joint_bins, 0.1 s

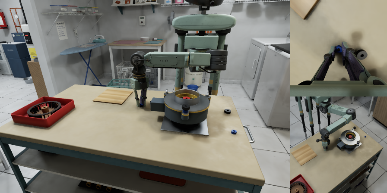R joints -17 106 86 106 73 89 43, 600 -296 21, 0 0 -100, -74 68 0, 17. Torso joints 620. Base. Camera 1412 -30 456, -87 -26 -42, -27 96 -3

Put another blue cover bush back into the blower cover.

127 133 125 126 123 130 115 17 128 128 128 128
